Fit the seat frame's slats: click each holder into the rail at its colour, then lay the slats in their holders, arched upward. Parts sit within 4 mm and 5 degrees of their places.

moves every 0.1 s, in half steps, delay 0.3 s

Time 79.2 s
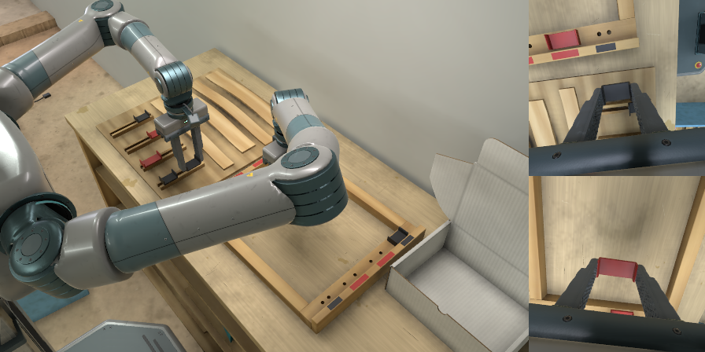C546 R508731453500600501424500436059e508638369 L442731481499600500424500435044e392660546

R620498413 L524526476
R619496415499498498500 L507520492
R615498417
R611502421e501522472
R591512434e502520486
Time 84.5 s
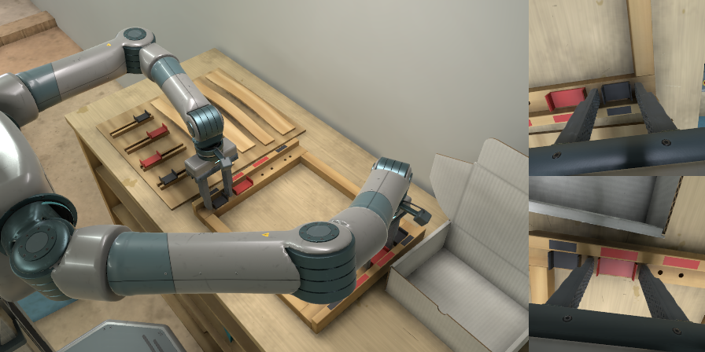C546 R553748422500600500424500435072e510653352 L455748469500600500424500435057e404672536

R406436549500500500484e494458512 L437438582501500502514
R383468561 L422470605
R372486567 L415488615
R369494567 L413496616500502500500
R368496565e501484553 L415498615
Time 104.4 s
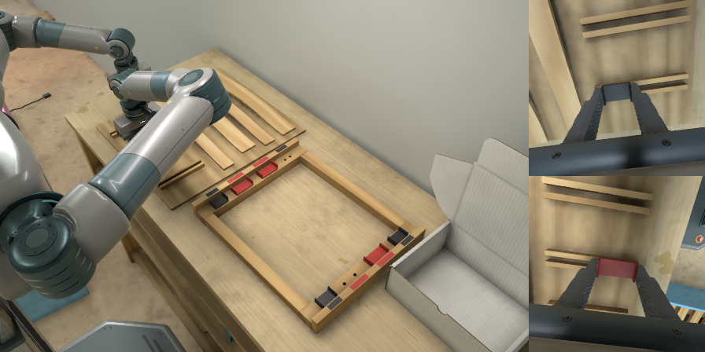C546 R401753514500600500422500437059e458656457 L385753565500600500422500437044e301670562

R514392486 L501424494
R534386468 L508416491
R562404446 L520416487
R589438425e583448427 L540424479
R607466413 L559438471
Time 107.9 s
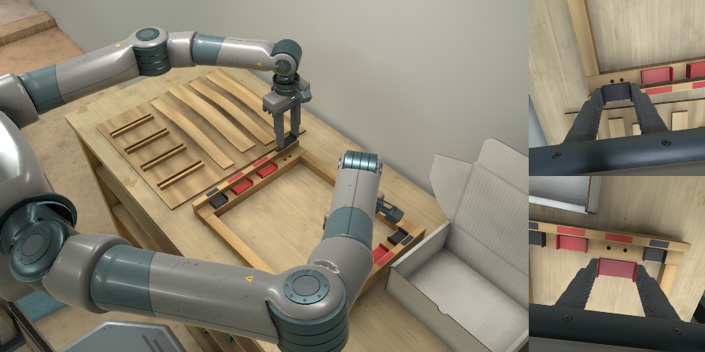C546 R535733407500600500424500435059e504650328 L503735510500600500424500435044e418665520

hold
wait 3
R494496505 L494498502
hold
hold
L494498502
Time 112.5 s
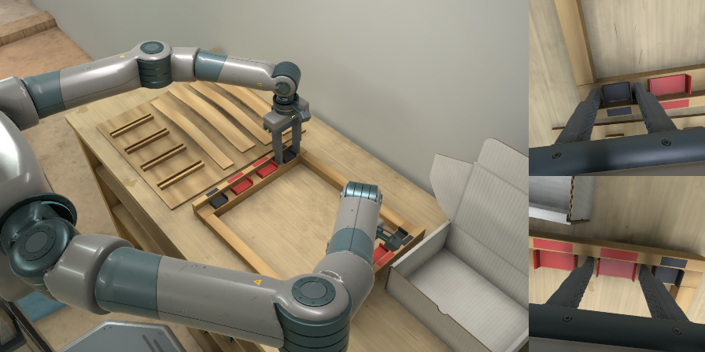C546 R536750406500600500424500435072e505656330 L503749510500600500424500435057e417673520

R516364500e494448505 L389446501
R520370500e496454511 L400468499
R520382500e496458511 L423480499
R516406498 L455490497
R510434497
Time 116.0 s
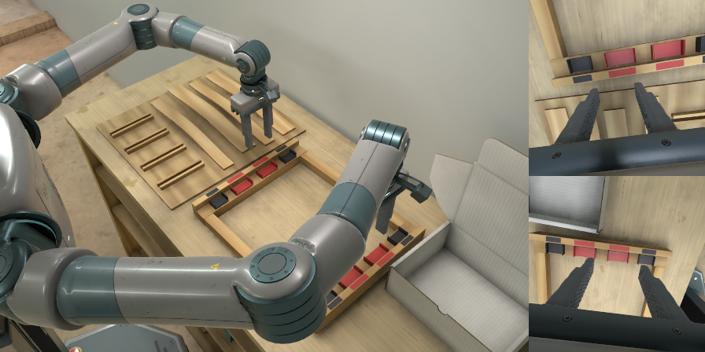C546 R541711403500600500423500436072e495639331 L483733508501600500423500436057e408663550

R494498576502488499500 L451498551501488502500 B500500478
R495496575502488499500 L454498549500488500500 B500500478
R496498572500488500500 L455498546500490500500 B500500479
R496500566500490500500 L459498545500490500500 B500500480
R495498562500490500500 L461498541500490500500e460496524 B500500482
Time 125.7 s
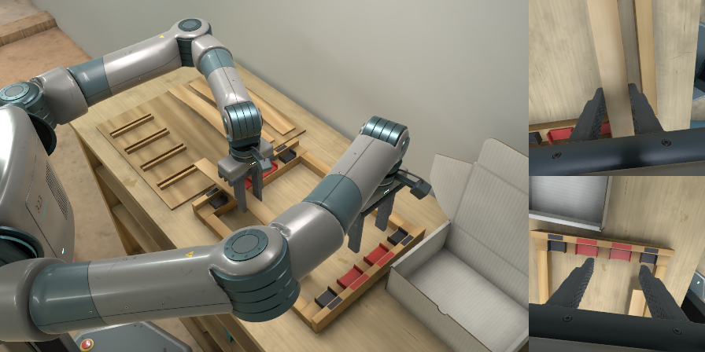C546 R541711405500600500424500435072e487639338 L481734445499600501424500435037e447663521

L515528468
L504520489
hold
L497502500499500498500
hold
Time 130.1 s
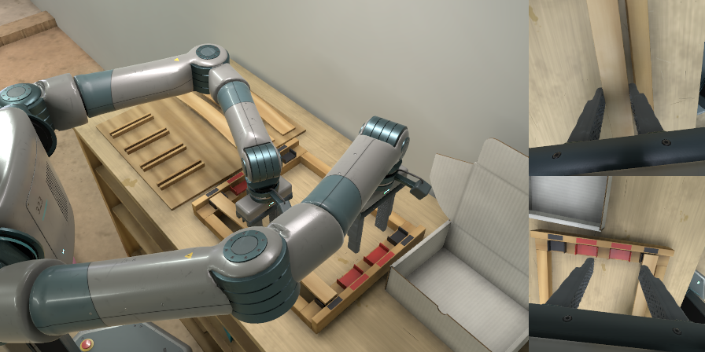C546 R541711405500600500424500435072e487639338 L488747431500600500424500434037e454672508

hold
hold
L499500498499500498514
hold
hold
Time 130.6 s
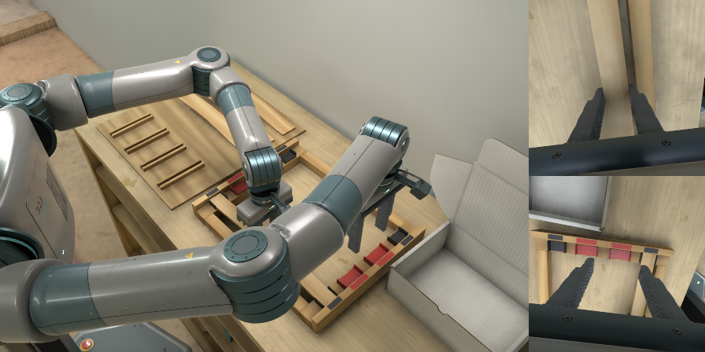C546 R541711405500600500424500435072e487639338 L488749431499600501424500434037e454673508

L498498501
hold
hold
L497484500
L497460500
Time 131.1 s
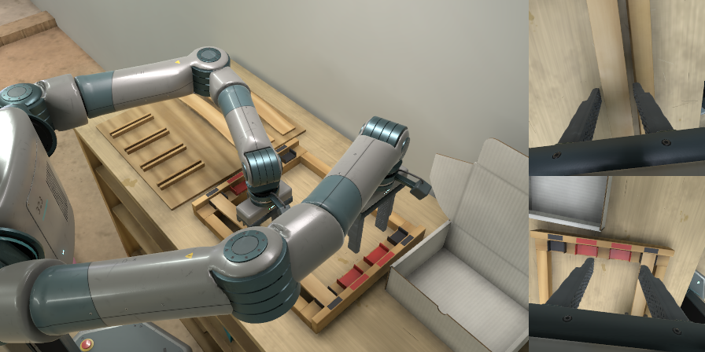C546 R541711405500600500424500435072e487639338 L488749431500600500424500434051e454673508

L495430509
L487404528
L476408560e472444555
L463432592e451456587
L456464619498500501512
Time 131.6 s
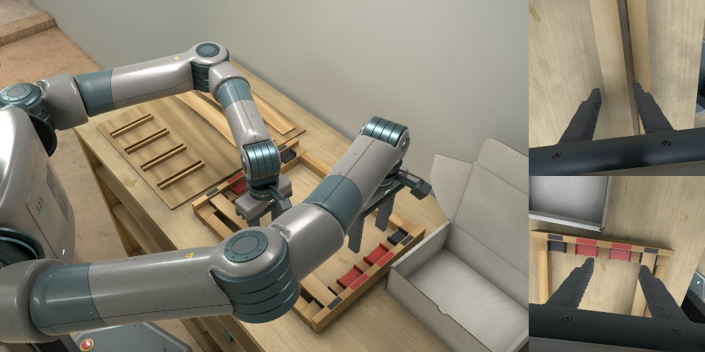C546 R541711405500600500424500435072e487639338 L488740432500600500424500434051e454668510

L451486632
L449494636
L448498638
L447498636
L448498635503502500500e399498595
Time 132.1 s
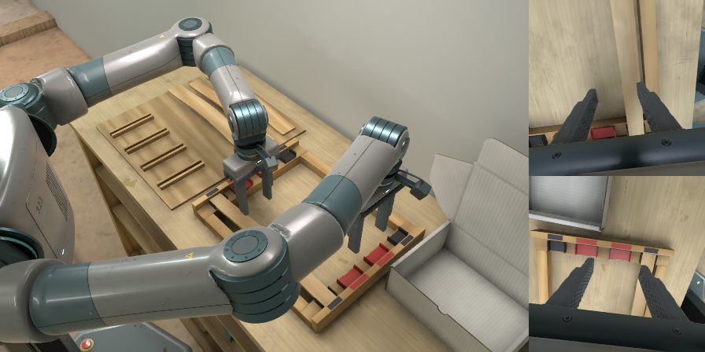C546 R541711405500600500424500435072e487639338 L480732454500600499424500434063e441662530

L448498635
L449498636
L449500636
L449500636
L448498635
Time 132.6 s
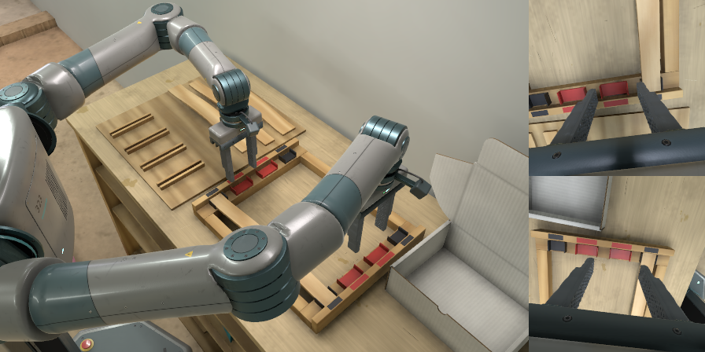C546 R541711405500600500424500435072e487639338 L470732482500600500424500435063e419663550

L448498635500502500500e380502554
L448498635e377498548
L448498635
L448498635
L448498635
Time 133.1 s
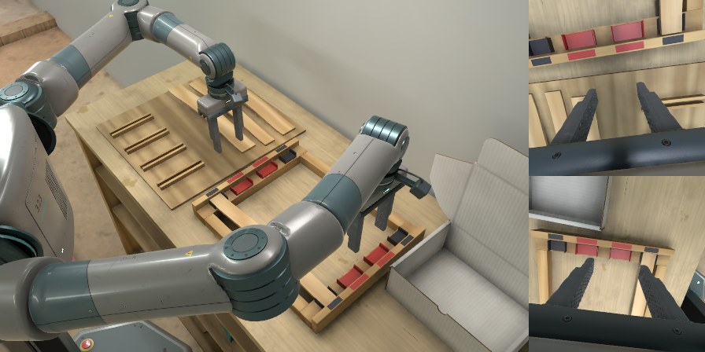C546 R541711405500600500424500435072e487639338 L460732510500600499423500436063e393663564

L448498635
L448496635
L448496635
L448498635
L450502628
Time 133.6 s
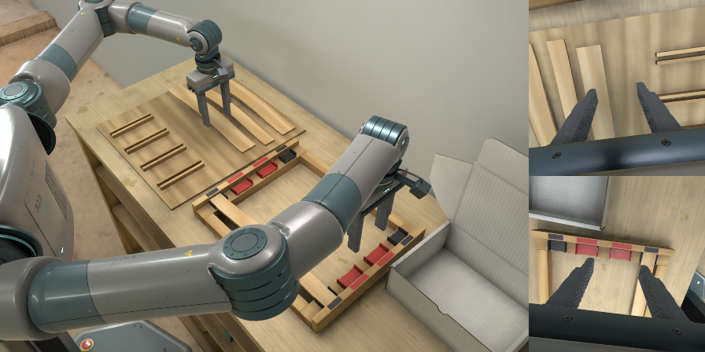C546 R541711405500600500424500435072e487639338 L450732538500600499423500436063e370664569

L454510620503502500500
L463520595
L477530561
L488530530
hold
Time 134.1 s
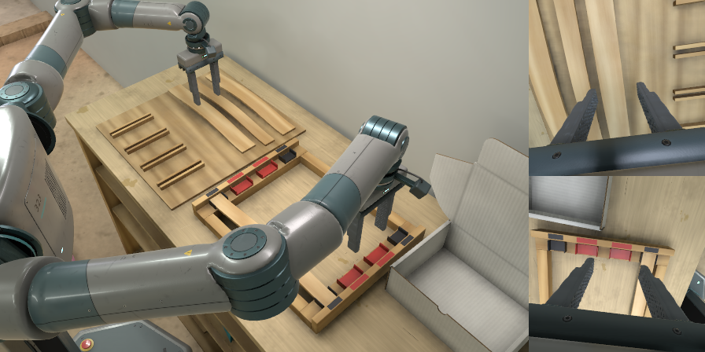C546 R541711405500600500424500435072e487639338 L441734564500600499423500437063e356665570

hold
hold
L498498497500500500500
hold
L498502497
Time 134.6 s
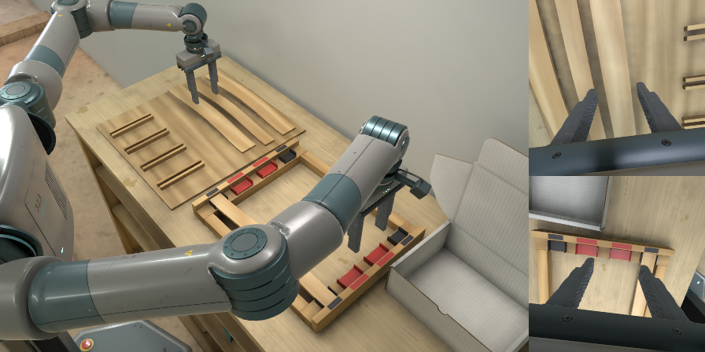C546 R541711405500600500424500435072e487639338 L440738568500600500423500437063e354666570

L499522498
L499546498
L500570497
L499580496e517510502
L498574497
L499556498
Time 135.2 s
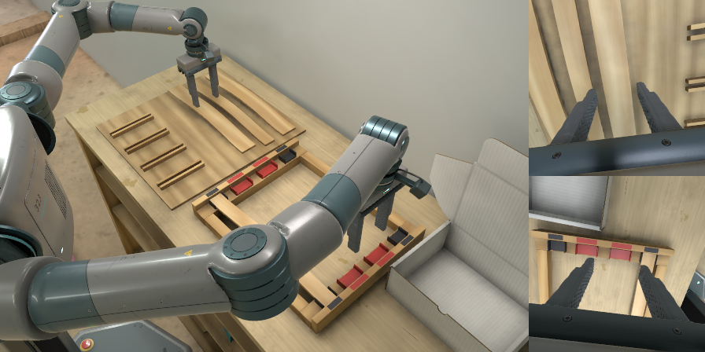C546 R541711405500600500424500435072e487639338 L440744568500600500423500437063e355667570

L497534500
hold
hold
hold
hold
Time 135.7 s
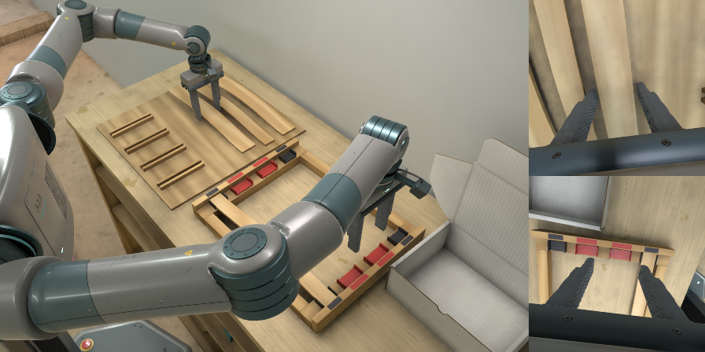C546 R541711405500600500424500435072e487639338 L440755568500600500423500437063e356669570

L499498496500500500460
L499496496500500500460
L498496497500500500490
L499496498500500500490
L499484498500500500490
L499460498
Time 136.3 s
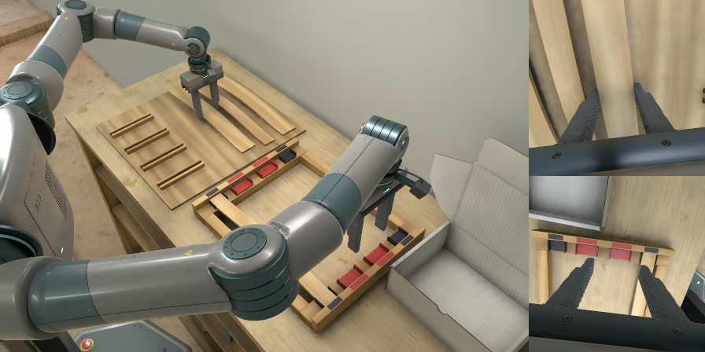C546 R541711405500600500424500435072e487639338 L440756568500600500423500437052e356669570

L500426497
L501392494
L510384474
L527402441
L546436406
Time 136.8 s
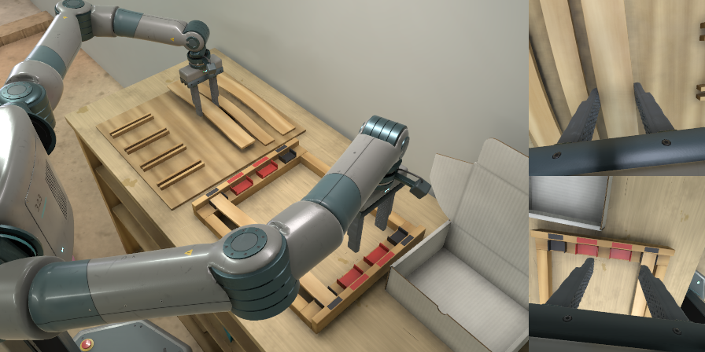C546 R541711405500600500424500435072e487639338 L440747568500600500423500437053e355667570

Re502504509 L558466386e582490497
L564486374e595492494
L564492371e601492489
L563496369499498498500e606496486
L563496369e609498480
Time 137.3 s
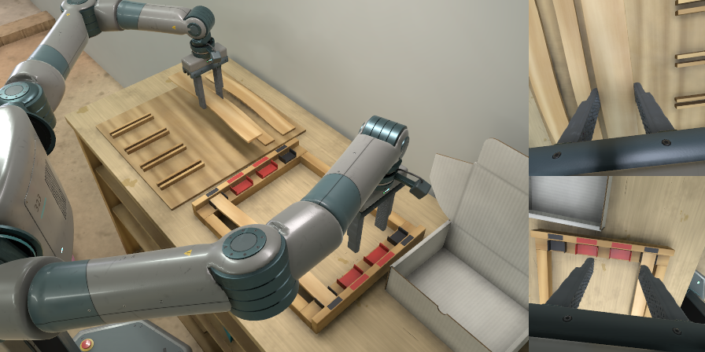C546 R541711405500600500424500435072e487639339 L449734551500600500423500437053e365665570

L563498367e619500473
L564498368e624500466
L564496368e622498460
L564496368
L564496368500500500500
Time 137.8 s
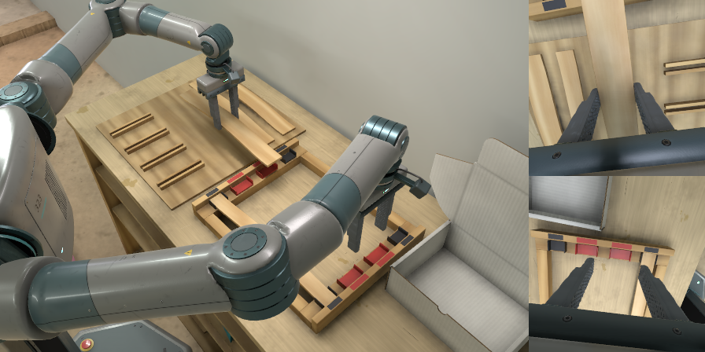C546 R541711405500600500424500435072e487639338 L462734525500600500423500436053e387664566

L564496368
L564496368
L564498368e620500426
L564496368499498498500e614498418
L564496368e609496415
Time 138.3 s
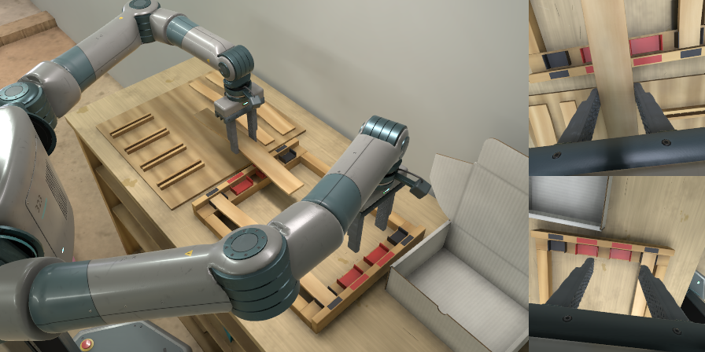C546 R541711405500600500424500435072e487639339 L475734499499600500424500436053e412664555

L563498369
L563496369
L564496371
L564496371
L562500375
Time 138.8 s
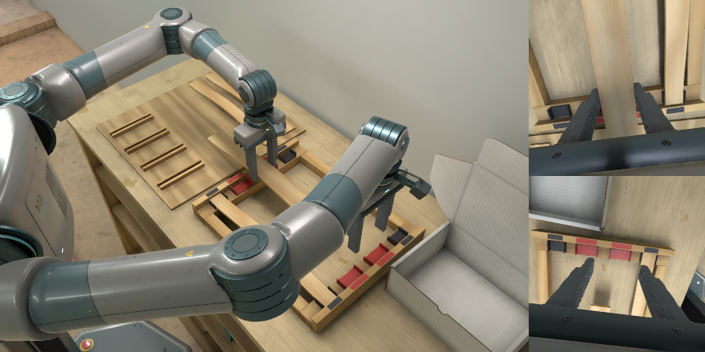C546 R541711405500600500424500435072e487639338 L488734472499600500424499435053e434663537

L557506382
L546516406
L529526437
L514528469
hold
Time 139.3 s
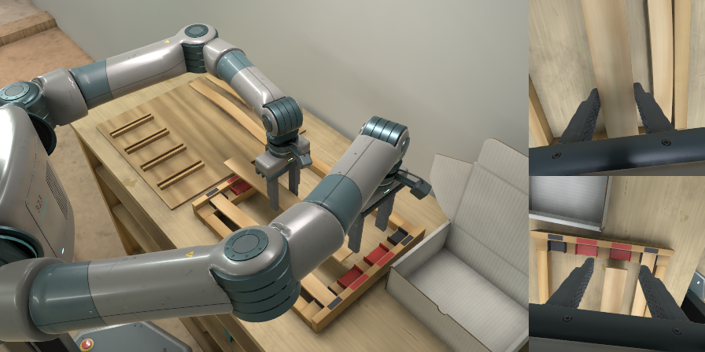C546 R541711405500600500424500435072e487639338 L501735448499600500424499435053e450664516

hold
L497500500500498500500
L497498500
hold
L498500501
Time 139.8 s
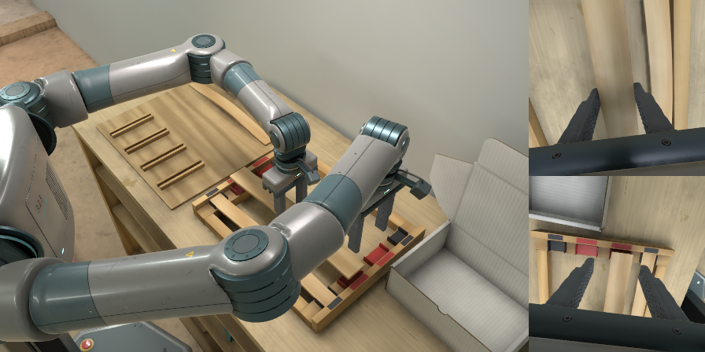C546 R541711405500600500424500435072e487639338 L503739444500600500424500435053e452667512

L498514501
L497528502
L497536502
L498534501
L498528501
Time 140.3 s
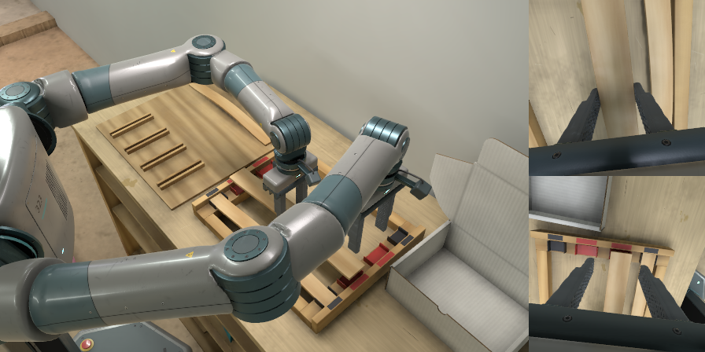C546 R541711405500600500424500435072e487639338 L503741444500600500425500434053e452668512

L498524501
L497522500
L497520500
L497514500
hold
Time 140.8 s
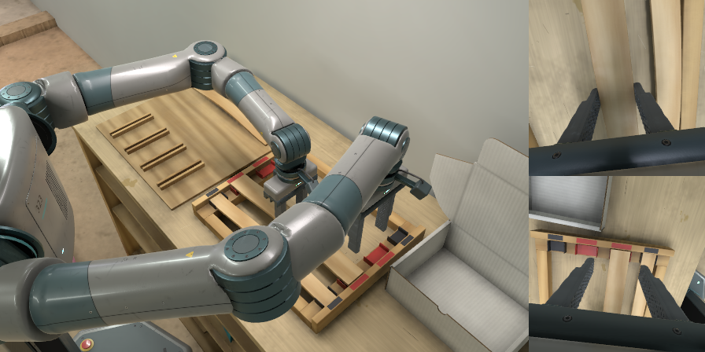C546 R541711405500600500424500435072e487639338 L503747444500600500425500434053e452672512

hold
hold
L498498501500498500514
hold
hold
L497498500
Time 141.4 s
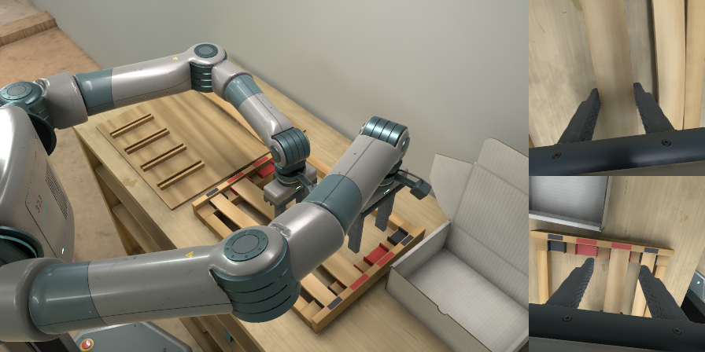C546 R541711405500600500424500435072e487639338 L503749444500600500425500434055e452673512

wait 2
L497484500
L497458500
L494428512e497454510
L486404531
L474408564500502500484
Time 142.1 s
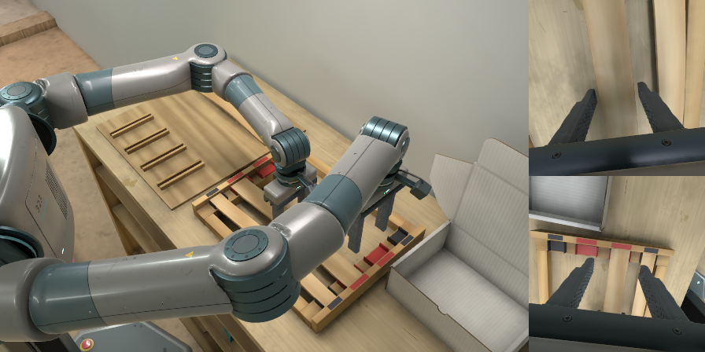C546 R541711405500600500424500435072e487639338 L503748444500600500425500434067e452672512

L461434596
L453466621
L447486636
L446494639
L446498642
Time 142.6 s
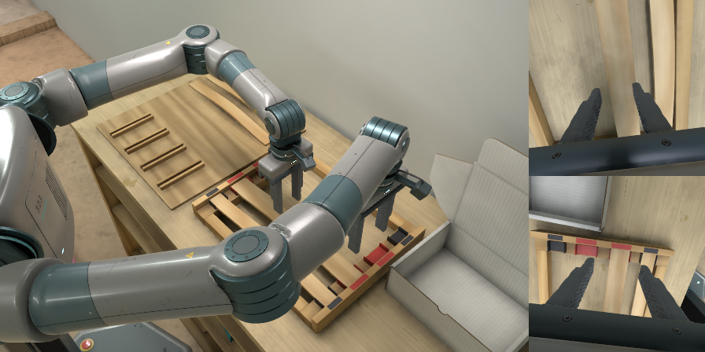C546 R541711404500600500424500435072e487639338 L499733455500600500425500434051e445663524

L445498640501502502500
L445498640
L446498639e399496579
L446498639
L446498639
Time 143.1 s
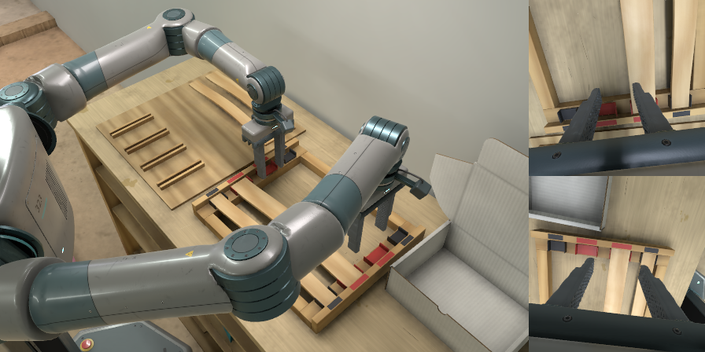C546 R541711405500600500424500435072e487639338 L489732483500600499424500435051e426663545

L446498639
L446498639502502499500
L446498639
L445498640e404498540
L445498640
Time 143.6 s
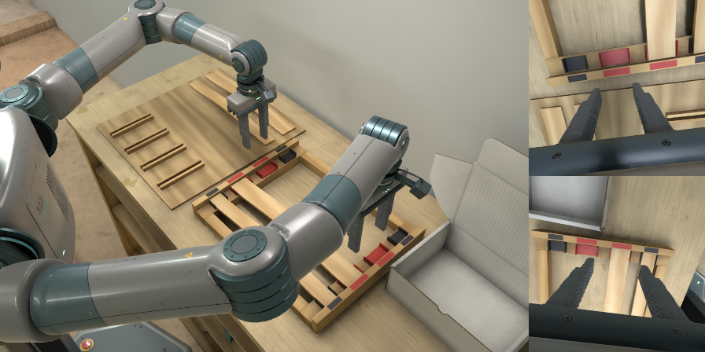C546 R541711405500600500424500435072e487640339 L479732512500600499424500435051e404663559

L446498639
L445498637501502502500
L445498637
L445498637
L447502633
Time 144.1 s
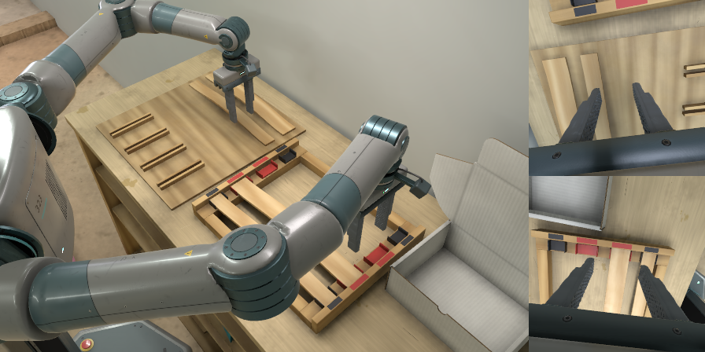C546 R541711405500600500424500435072e487639338 L468732541501600500423500436051e384664567

L451508625
L461518599
L474530564
L486530531
hold
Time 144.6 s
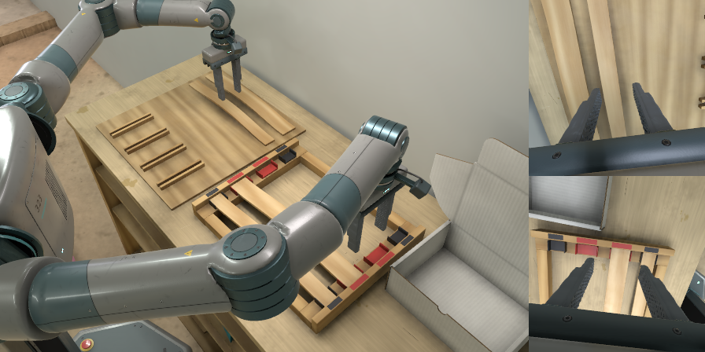C546 R541711405500600500424500435072e487639338 L458733568500600499423499437051e372665569

L498506501
L497500500
hold
hold
hold
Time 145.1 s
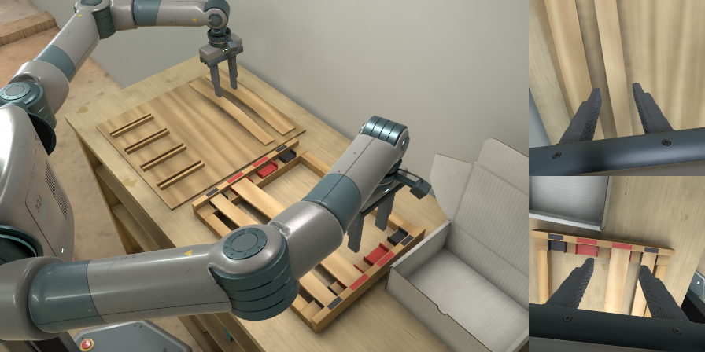C546 R541711405500600500424500435072e487639338 L456738575500600500423500437051e370666569

hold
L499522496e510500500
L501548494500502500500
L501570494
L499580496
L499572496
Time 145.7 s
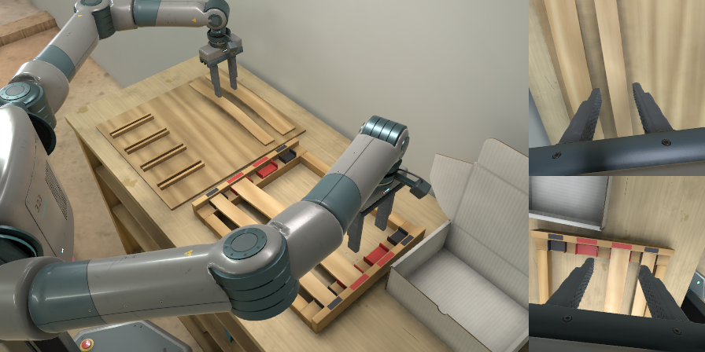C546 R541711405500600500424500435072e487639338 L456740575500600500423500437051e371666569

L498558497
L499534498500500497500
hold
hold
hold
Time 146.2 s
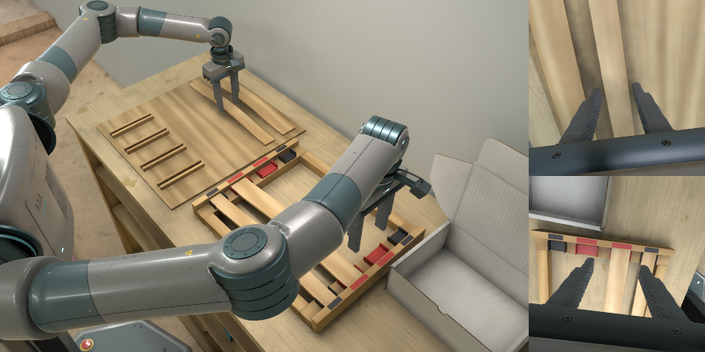C546 R541711405500600500424500435072e487639338 L456754574499600500422499437051e372670569

hold
L499496496500500500460
L499496496500500500460
L499496496500500500460
L499496498500500500490
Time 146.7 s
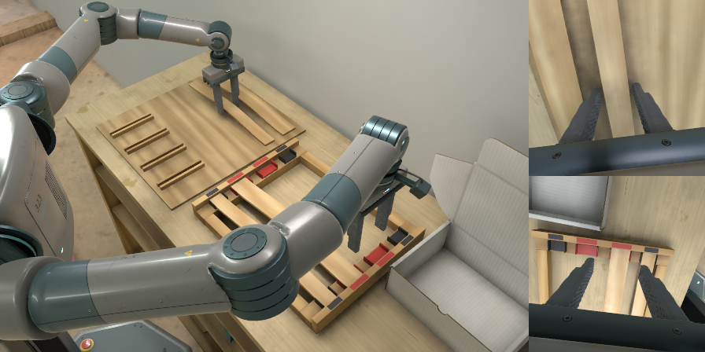C546 R541711405500600500424500435072e487639338 L456756574500600500422500437045e372670569

L499484498500500500490
L499458498500500500490
L499424496
L501390494
L516384475
L539404446e545474495
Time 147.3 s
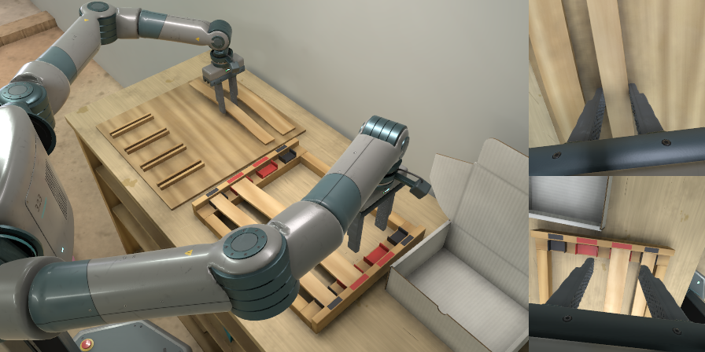C546 R541711405500600500424500435072e487639338 L456752574500600500422500437037e371669569

L563438415e571482487
L580468394e589488481
L586486386500498500500e603494475
L588494382e605494471
L588496382
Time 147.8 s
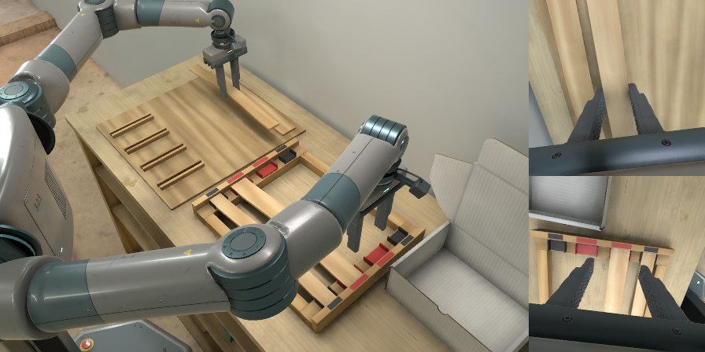C546 R541711405500600500424500435072e487639338 L463734566500600500422500437037e379665568

L588494382
L588496382
L588496382
L588498382
L588496382502498499500
